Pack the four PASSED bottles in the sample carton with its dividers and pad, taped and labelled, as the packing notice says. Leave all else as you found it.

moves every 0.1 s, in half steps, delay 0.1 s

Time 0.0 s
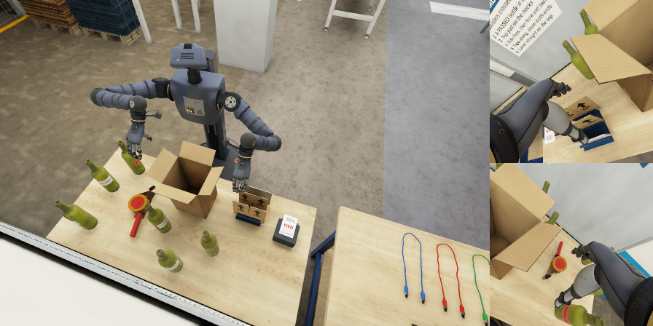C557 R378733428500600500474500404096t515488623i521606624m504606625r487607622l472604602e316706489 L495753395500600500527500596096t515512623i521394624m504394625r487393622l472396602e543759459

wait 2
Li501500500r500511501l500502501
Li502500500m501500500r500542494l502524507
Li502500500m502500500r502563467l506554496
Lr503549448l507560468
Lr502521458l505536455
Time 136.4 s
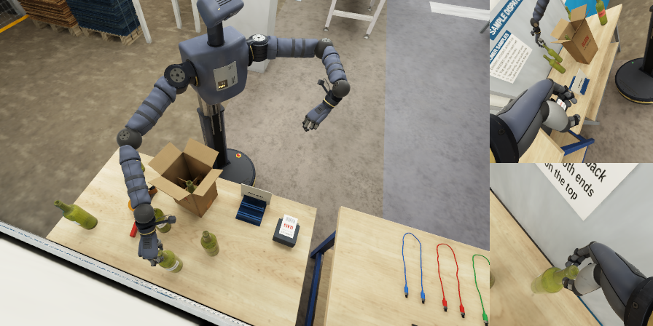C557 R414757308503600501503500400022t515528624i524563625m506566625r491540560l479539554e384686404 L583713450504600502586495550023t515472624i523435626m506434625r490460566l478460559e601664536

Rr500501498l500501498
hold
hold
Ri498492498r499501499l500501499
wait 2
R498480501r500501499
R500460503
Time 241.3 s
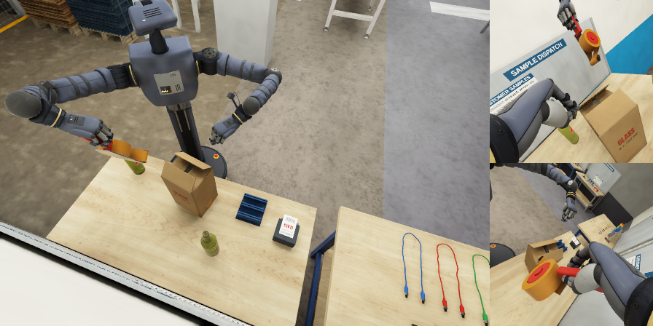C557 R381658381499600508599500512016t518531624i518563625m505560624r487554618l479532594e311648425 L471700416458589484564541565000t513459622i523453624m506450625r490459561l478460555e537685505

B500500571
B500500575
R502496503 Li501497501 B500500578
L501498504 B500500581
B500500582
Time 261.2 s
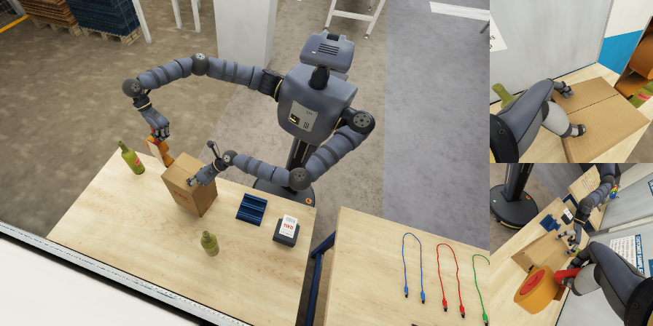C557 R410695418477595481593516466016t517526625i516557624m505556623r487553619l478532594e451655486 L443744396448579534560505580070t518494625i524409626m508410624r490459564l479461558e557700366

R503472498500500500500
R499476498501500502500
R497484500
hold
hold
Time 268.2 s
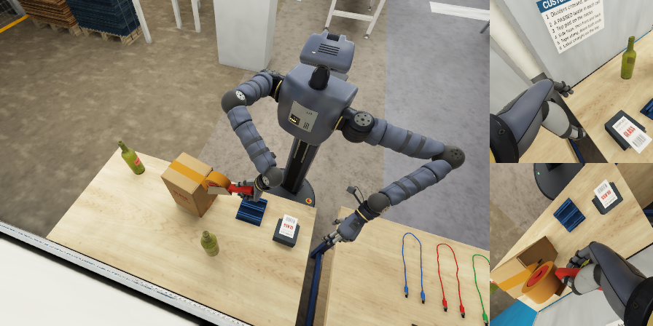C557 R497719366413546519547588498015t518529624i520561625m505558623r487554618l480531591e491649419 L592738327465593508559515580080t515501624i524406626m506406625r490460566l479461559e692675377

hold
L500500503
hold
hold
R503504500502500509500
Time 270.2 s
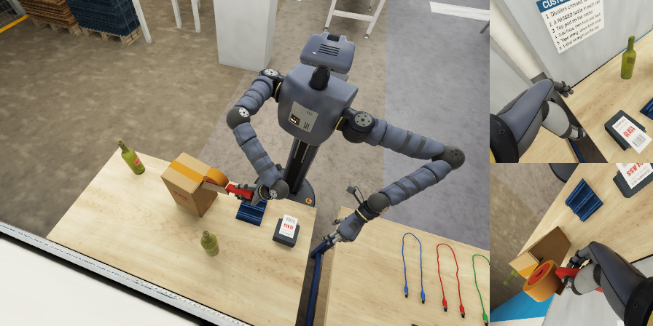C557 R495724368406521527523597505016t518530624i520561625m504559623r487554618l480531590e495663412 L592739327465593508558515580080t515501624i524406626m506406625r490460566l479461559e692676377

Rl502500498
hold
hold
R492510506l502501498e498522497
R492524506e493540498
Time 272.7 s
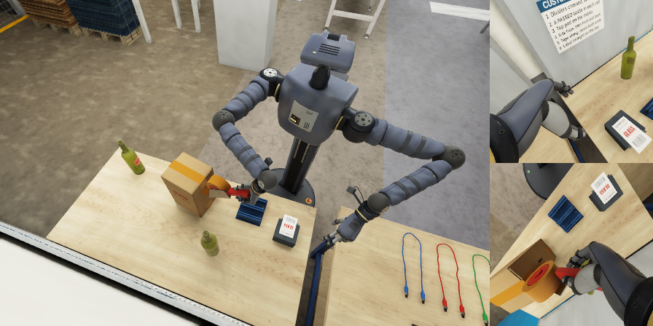C557 R495729368417551521550586489016t518530624i520561625m504559623r487554618l479532589e480676421 L592739327465593508559515580080t515501624i524406626m506406625r490460566l479461559e692675377

R498448504487500477500e466480532
R500444503487500480500e469478532
R498432501488500481500e472476532
R495420504490500485500e480468526
R494418505494500489500e488466520
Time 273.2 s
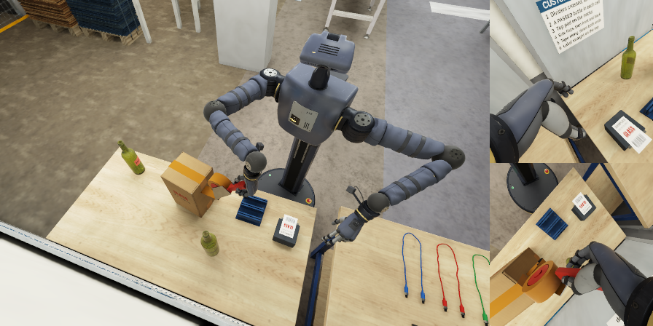C557 R495714368430570513567571479016t518530624i520561625m504559623r487554618l480532589e471671429 L592739327465593508559515580080t515501624i524406626m506406625r490460566l479461559e692675377

R494420505497500492500e496462514
R497434502499500496500e500456513
R497452502499500498500e501456512
R500474503e501476507
Re500492503
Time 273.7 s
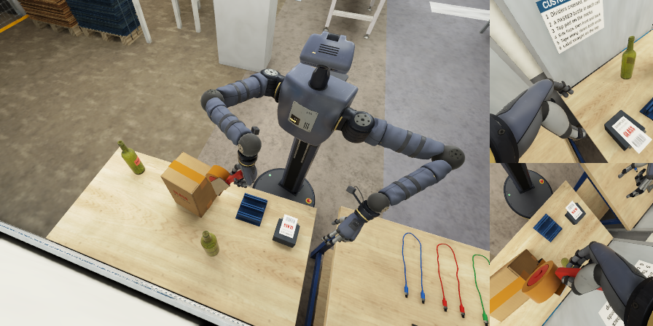C557 R494697369435575510572565476016t518530624i520561625m504559623r487554618l480532589e469660433 L592739327465593508559515580080t515501624i524406626m506406625r490460566l479461559e692675377

hold
hold
hold
hold
R502494522 L501484502
R500490546 L501468502
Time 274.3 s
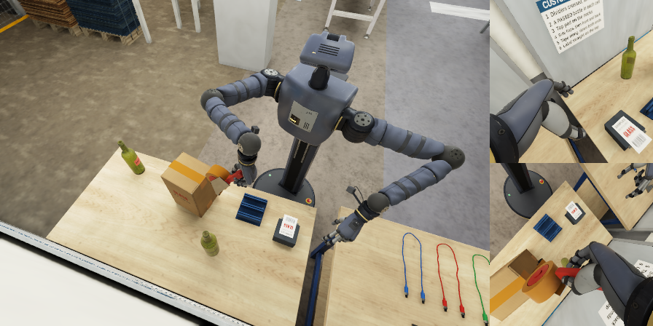C557 R494697369435575511572565476016t518530624i520561625m504559623r487554618l480532589e469660433 L592739327465593508559515580080t515501624i524406626m506406625r490460566l479461559e692675377

R499484572500502500500e466488550 L500456503
R498482591e462468568 L498452504
R498482601e463468575 L500456503
R500480604e464482577 L501468502
R502480603e467492574 L502484499
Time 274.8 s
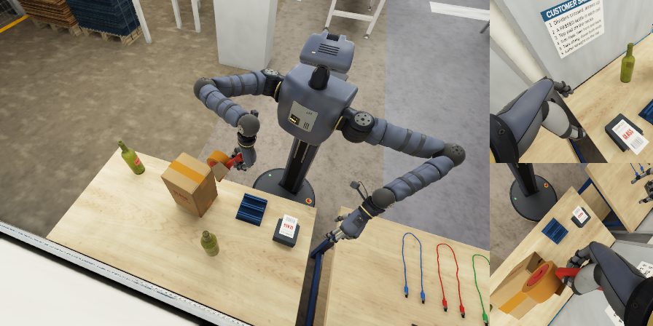C557 R493694388435576510572565475016t518530624i520561625m504559623r487554618l480532589e460655448 L591728327465593508559515580080t515501624i524406626m506406625r490460566l479461559e693675380

R501480601e471494573
R499480602e474496577 L500498500
R499480605e479494580
R499480605e483494582
R499480602e486498582 L501500502
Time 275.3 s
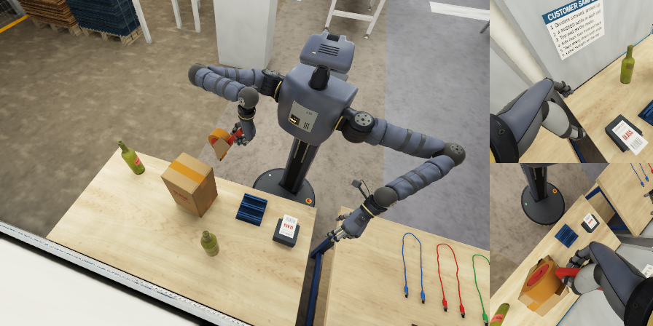C557 R493690416435576510572565475016t518530624i520561625m504559623r487554618l480532589e453654469 L591726327465593508559515580080t515501624i524406626m506406625r490460566l479461559e693675380

R500482597e492498580
R501482588
R500486568
R500490548
R499492524
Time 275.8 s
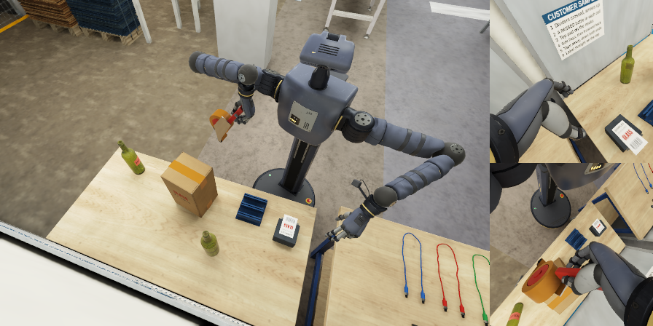C557 R493686441435576510572565475016t518530624i520561625m504559623r487554618l480532589e451654490 L591726327465593508559515580080t515501624i524406626m506406625r490460566l479461559e693675380

R502496506
R502498499
hold
hold
hold
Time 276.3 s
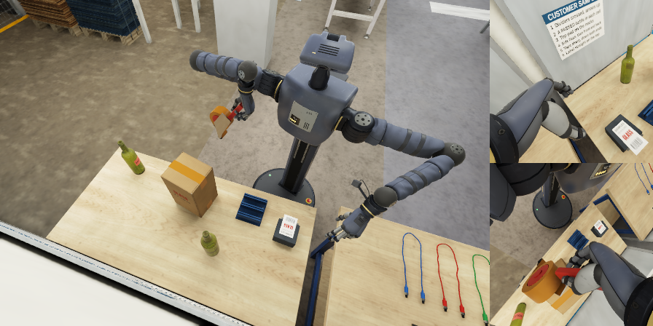C557 R492685444435576511572565475016t518530624i520561625m504559623r487554618l480532589e451655493 L592726327465593508559515580080t515501624i524406626m506406625r490460566l479461559e693675380

B500500501
B500500505
B500500512
B500500519
B500500524
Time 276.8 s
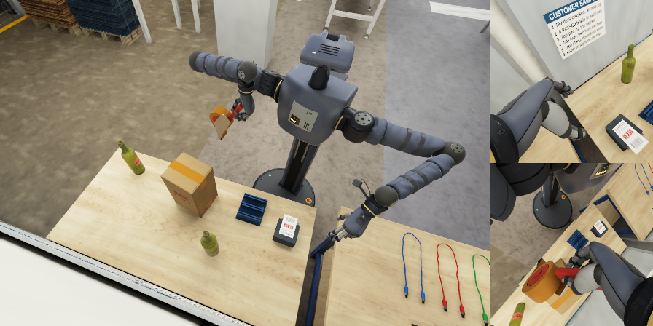C557 R493685442435576510572565477016t518530624i520561625m504559623r487554618l480532589e451655491 L593726327465593507557515581080t515501624i524406626m506406625r490460566l479461559e694675382

L503500500 B500500529
R502498499 B500500535
R502498499501498502500 L503500500 B500500541
B500500546
B500500551
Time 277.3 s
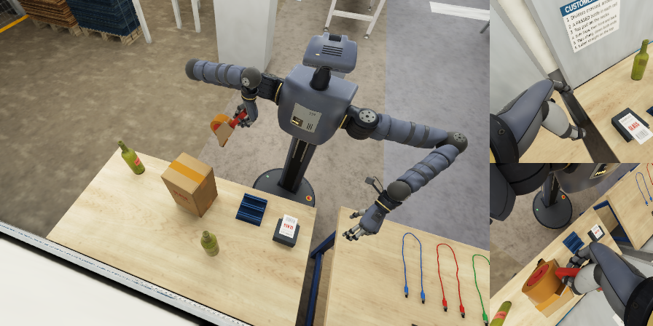C557 R496685431435576502575565486016t518530624i520561625m504559623r487554618l480532589e449655474 L610726329465593503547515587080t515501624i524406626m506406625r490460566l479461559e703675396

B500500555
R503496500 B500500560
B500500564
B500500568
R503498500 B500500571
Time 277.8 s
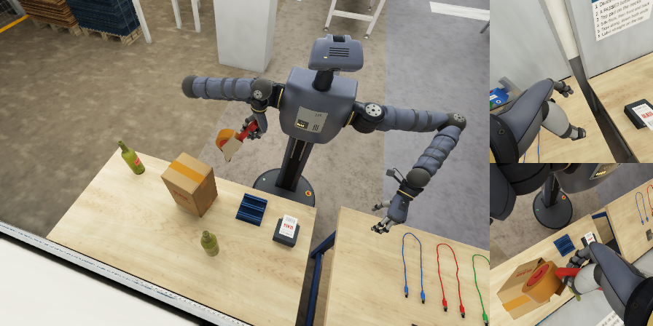C557 R505685413436576488576565502016t518530624i520561625m504559623r487554618l480532589e450655445 L639726337465593495528515595080t515501624i524406626m506406625r490460566l479461559e716675423

B500500575
L502500503 B500500578
B500500580
B500500582
B500500583
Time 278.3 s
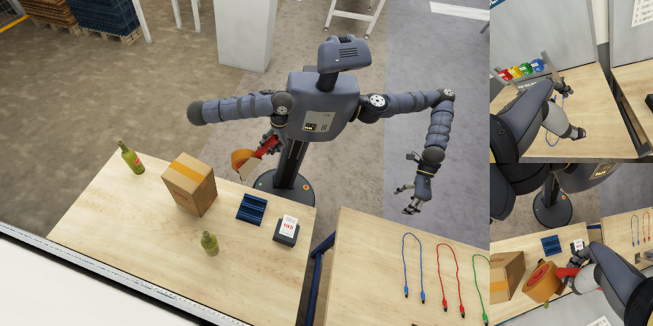C557 R524685392442576470572565524016t518530624i520561625m504559623r487554618l480532589e461655407 L673726358468593485500515599080t515501624i524406626m506406625r490460566l479461559e722675462

B500500584
B500500585
B500500586
B500500586
B500500585
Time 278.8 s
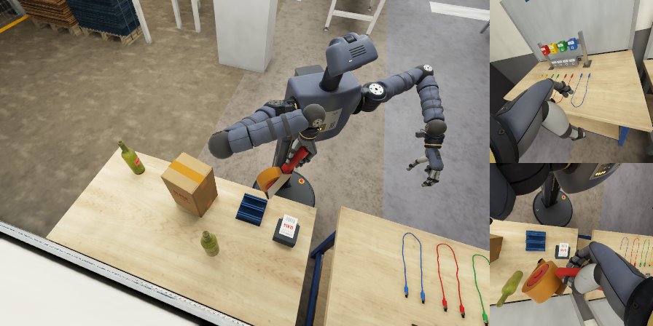C557 R550685376454576453561565545016t518530624i520561625m504559623r487554618l480532589e486655371 L702726391474593476469515594080t515501624i524406626m506406625r490460566l479461559e716675505

B500500584
B500500583
B500500581
B500500579
B500500576
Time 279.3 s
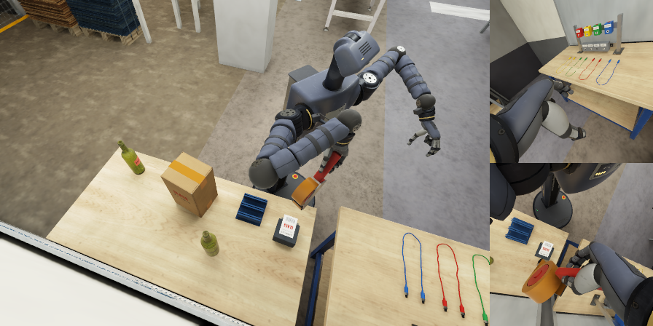C557 R579685370471576441544565562016t518530624i520561625m504559623r487554618l480532589e520655344 L719726431483593469441515579080t515501624i524406626m506406625r490460566l479461559e697675544

B500500572
L500498500 B500500569
B500500565
B500500561
B500500556
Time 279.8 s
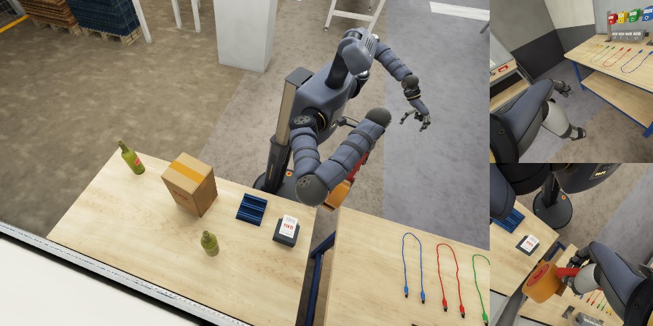C557 R605685371488576436525565572016t518530624i520561625m504559623r487554618l480532589e555655331 L723726468492593465422515560080t515501624i524406626m506406625r490460566l479461559e672675571

B500500552
B500500547
L499500498 B500500542
R497498500 B500500537
B500500531
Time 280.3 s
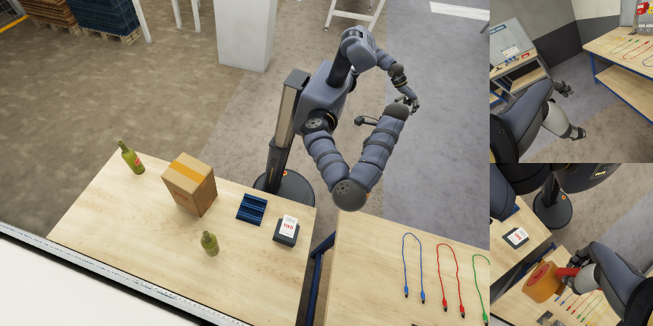C557 R622685377500576435511565575016t518530624i520561625m504559623r487554618l480532589e581655328 L720726494498593464412515544080t515501624i524406626m506406625r490460566l479461559e650675585

B500500525
B500500519
B500500513
L500500497 B500500507
B499500502
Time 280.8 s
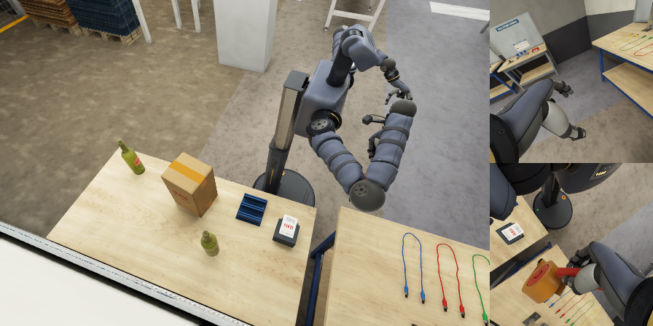C557 R629685380506576435505565576016t518530624i520561625m504559623r487554618l480532589e593655328 L717726506501593464408515536080t515501624i524406626m506406625r490460566l479461559e639675590

B493500500
B486500500
R492496503 B477500500
B470500500
B462500500
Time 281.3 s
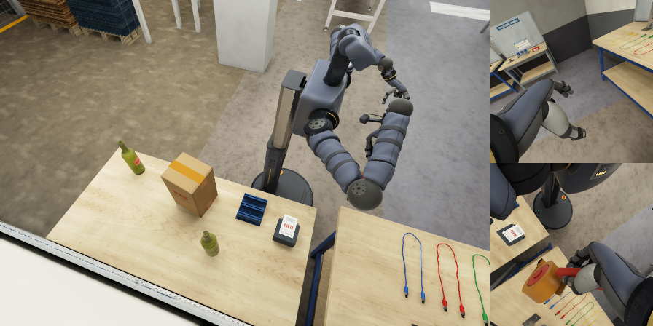C557 R626685382506576435504565576016t518530624i520561625m504559623r487554618l480532589e588655330 L713726508501594465408515536080t515501624i524406626m506406625r490460566l479461559e634675593

B456500500
B449500500
B444500500
B440500500
B436500500
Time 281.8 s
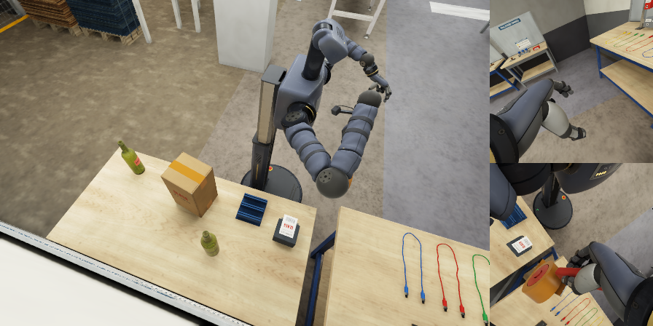C557 R602685392506576435504565576016t518530624i520561625m504559623r487554618l480532589e565655340 L689726518501594465408515536080t515501624i524406626m506406625r490460566l479461559e611675603

B432500500
B430500500
B429500499
B429500500
B430500500
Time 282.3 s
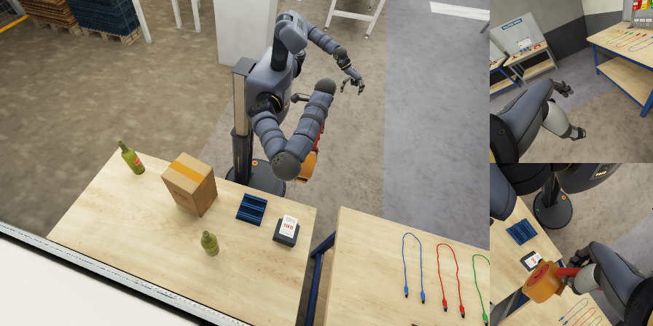C557 R568685407506576435504565576016t518530624i520561625m504559623r487554618l480532589e531655355 L655726533502593464408515536080t515501624i524406626m506406625r490460566l479461559e577675617

B432500500
B434500500
B437500500
B441500500
B446500500
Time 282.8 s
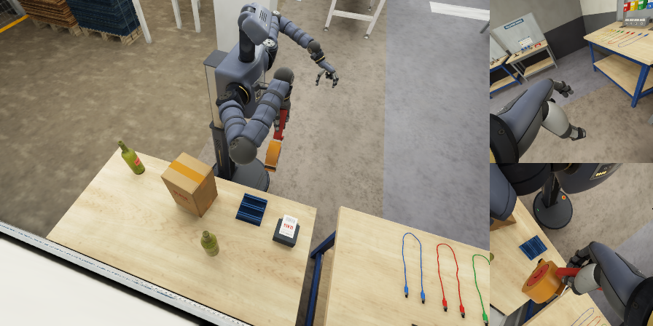C557 R534685422506576435504565576016t518530624i520561625m504559623r487554618l480532589e497655369 L621726548502593464408515536080t515501624i524406626m506406625r490460566l479461559e544675632

B452500500
B459500500
B466500500
L504502499 B473500500
B480500500
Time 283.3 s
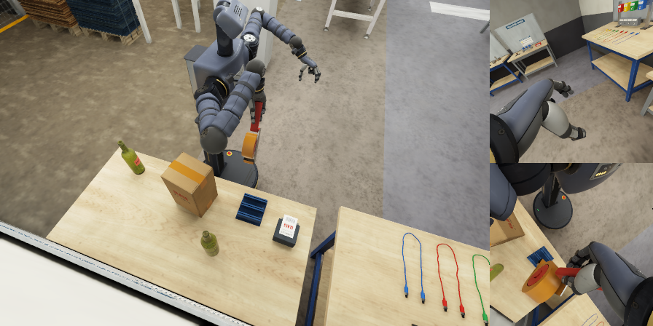C557 R510685432507576435504565576016t518530624i520561625m504559623r487554618l480532589e475655379 L598726558502593464408516536080t515501624i524406626m506406625r490460566l479461559e521675642

B488500500
B496500499
B500500494
B501500486
B500500476
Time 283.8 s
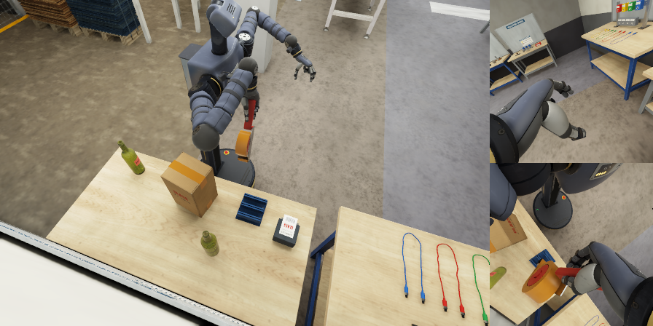C557 R505685434506576435505565576016t518530624i520561625m504559623r487554618l480532589e468655381 L593726559502593464408515536080t515501624i524406626m506406625r490460566l479461559e516675644

R494498499497502500500 B500500467
B500500459
L499498498 B500500452
B500500445
B500500438
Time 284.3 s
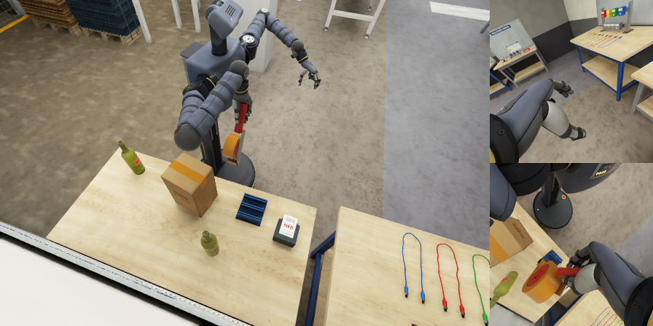C557 R493685429497575434515565574016t518530624i520561625m504559623r487554618l480532589e450655382 L597726541497593465414515548080t515501624i524406626m506406625r490460566l479461559e532675635

L499500498 B500500432
B500500428
L497498500500502500500 B500500424
B500500421
B500500419
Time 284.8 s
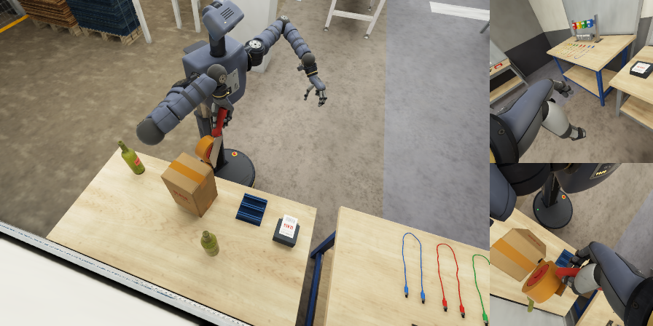C557 R470685423480575437534565568016t518530624i520561625m504559623r487554618l480532589e416655389 L599726505487593467429515569080t515501624i524406626m506406625r490460566l479461559e560675613

B500500418
B500500418
B500500419
B500500421
B500500424
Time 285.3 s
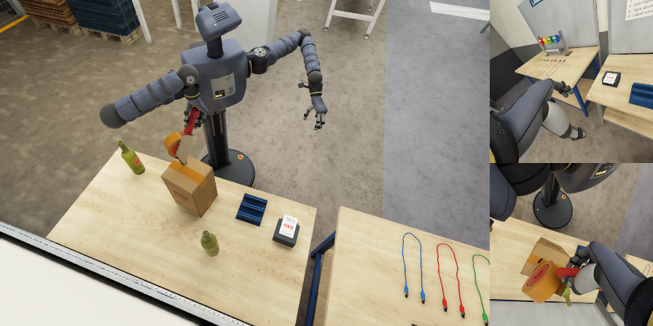C557 R440685425462576446553565554016t518530624i520561625m504559623r487554619l480532589e379655409 L588726464478593472454515588080t515501624i524406626m506406625r490460566l479461559e585675578

B500500428
B500500433
B500500438
B500500445
B500500452
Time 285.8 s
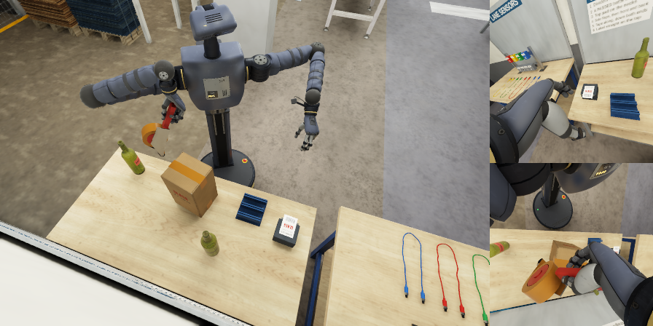C557 R416685434449576458565565538016t518530624i520561625m504559623r487554619l480532589e353655435 L569726432471593479479515597080t515501624i524406626m506406625r490460566l479461559e596675544

L502500503 B500500460
B500500468
B500500477
B500500486
R503498500 L502500503500498500500
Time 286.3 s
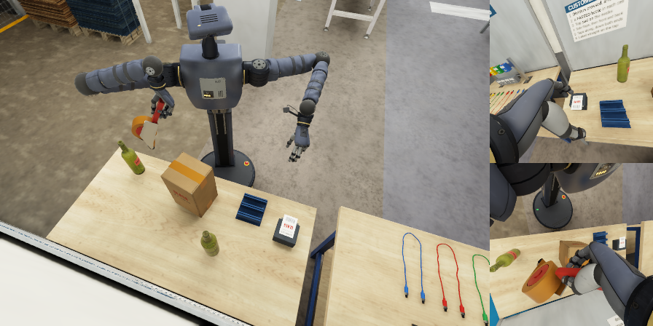C557 R405685441444576466570565529016t518530624i520561625m504559623r487554618l480532589e342655451 L556726418469593483493515599080t515501624i524406626m506406625r490460566l479461559e598675525

hold
hold
L500500500
hold
hold
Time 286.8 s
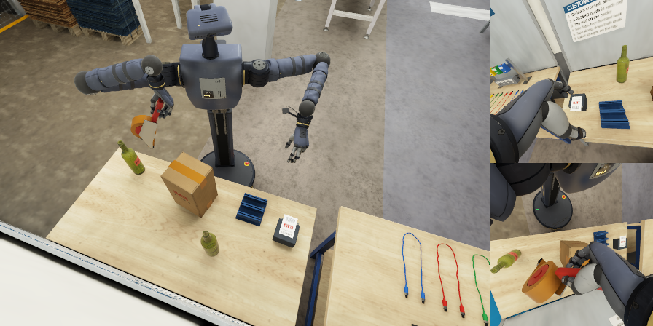C557 R405685442444575466570565528016t518530624i520561625m504559623r487554618l480532589e341655452 L556726417469593483493515599080t515501624i524406626m506406625r490460566l479461559e598675524

R501500502 L500502500
R501510502e500510500 L501512502e500512500
R501522502e500524500 L501524502e500526500
R500532500e502536499 L501534502e500538500
R500542500e500544497 L500544500e500546500
R501552502e500550497 L500554500e502548499
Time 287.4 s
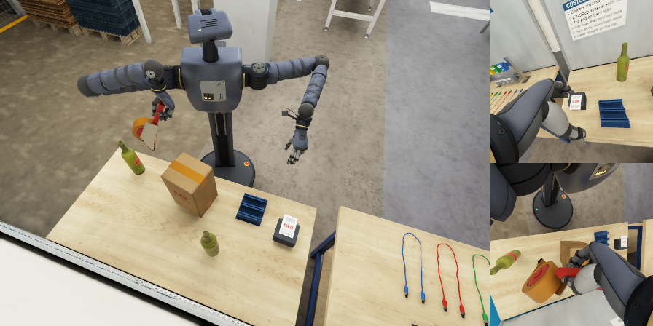C557 R404690442444576466571565528016t518530624i520561625m504559623r487554618l480532589e341660452 L556731418469594483493515599080t515501624i524406626m506406625r490460566l479461559e598679524

R501556502e499550498 L500558500e500546497
R501552502e499548498 L500554500e502546499
R501544502e502544499 L500546500e500546500
R501542502e502542499 L501544502e500546500
R500540500e502542499 L501542502e498546501
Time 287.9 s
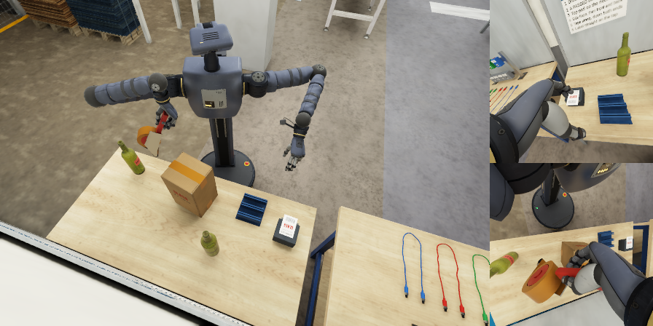C557 R404705442444576466571565528016t518530624i520561625m504559623r487554619l480532589e341674452 L556746417469593483493515599080t515501624i524406626m506406625r490460566l479461559e598692523

R500542500e502544499 L500542500e500546500
R501542502e502544499 L500544500e500546500
R503542500e503544498 L500546500e500546500
R503542500e502544499 L500546500e500546500
R501542502e502542499 L501544502e500546500
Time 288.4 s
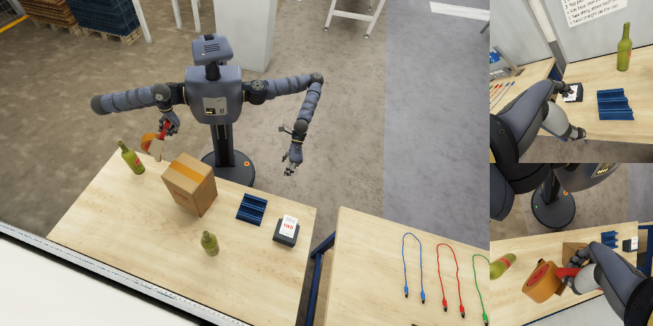C557 R404717442444576466571565528016t518530624i520561625m504559623r487554619l480532589e341686452 L556758417469594483493515599080t515501624i524406626m506406625r490460566l479461559e598705524

R501536502e502540499 L501536502e500546503
R501524502e503532498 L500524500e500540503
R500510500 L498512501e500522500
hold
hold
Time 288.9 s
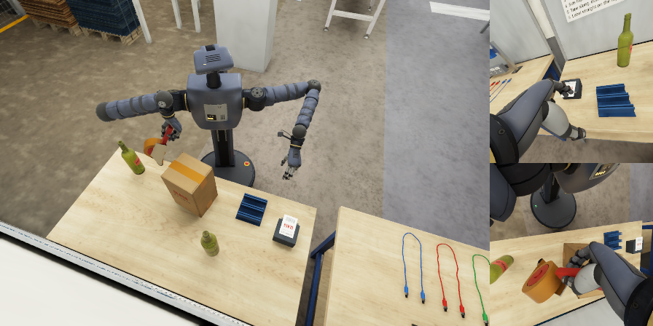C557 R405725442444576466571565528016t518530624i520561625m504559623r487554619l480532589e341695452 L556766417469594484493515599080t515501624i524406626m506406625r490460566l479461559e598716524

hold
hold
R487508487506504498500
R471520469511508494500
R453532450516510488500
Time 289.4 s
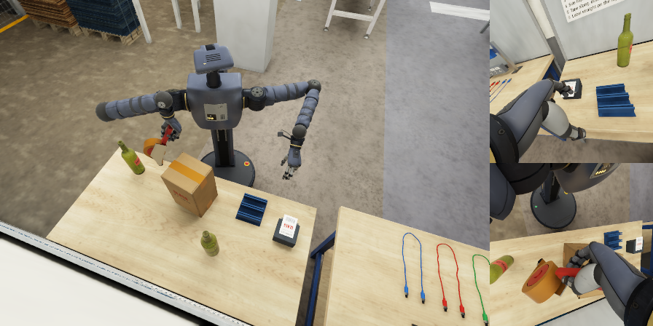C557 R404726441444577468572564528016t518530624i520561625m504559623r487554619l480532589e340696453 L556766418469593483493515599080t515501624i524406626m506406625r490460566l479461559e598715524

R442540439520512484500
R434546432523516484500
R433548431525516483500
R433548428524516481500 L503502500
R432548429524516481500
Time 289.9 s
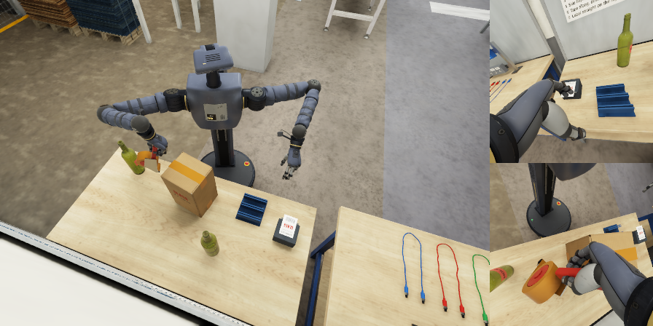C557 R388738425455589492584546530016t518529624i520561625m504559623r487554618l480532589e332710463 L556766418469593483493515599080t515501624i524406626m506406625r490460566l479461559e598715524

R430548428525516483500
R430548428525514483500
R433550428525514483500
R434548430524516481500e528512455
R438546431522514483500e534512443
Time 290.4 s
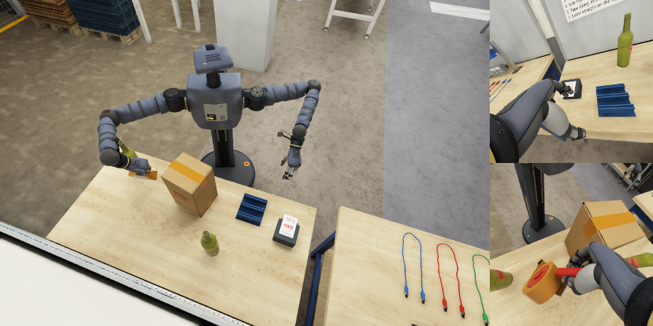C557 R369752407473594520594522524016t518529624i520561625m504559623r487554618l480532588e333716460 L556766418469594483493515599080t515501624i524406626m506406625r490460566l479461559e598715524

R441544435522514485500l502500499e546518433
R456542451517510489500l502500498e545516437
R474540467511506494500
R487536480506502498500
R495534491504502499500l501500498
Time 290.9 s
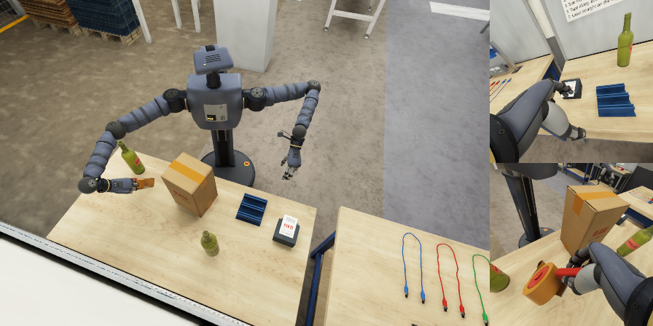C557 R356766393489592538599506515016t517529624i520561625m505558623r487555618l480532587e343721445 L556767417469594484493515599080t515501624i524406626m506406625r490460566l479461559e598716524

R498536497
R499536498
R502534499
R503530500
R503518500
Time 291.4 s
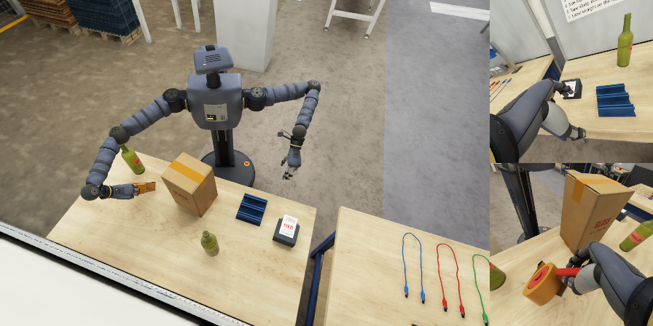C557 R355776392490591540599505514016t517529624i520560625m505559623r487555619l480533586e346725442 L556766417469594483493515599080t515501624i524406626m506406625r490460566l479461559e598716524

hold
hold
hold
hold
R501500502502500499500t499534485i500481492m500493497r501495498
Rt498514496i500493498m500497499r500498499l501500500
